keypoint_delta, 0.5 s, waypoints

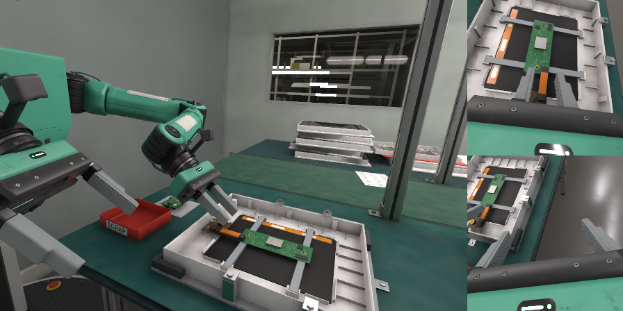R -148 162 252, 77 64 -3, -5 1 -100, 110. L -2 240 446, 73 60 -34, -42 0 -91, 32. Base. Camera 308, 1 25 97, 100 -5 0

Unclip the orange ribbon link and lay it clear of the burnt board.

R500500500500500500500500500 L507502497492511503492511502 B500500500
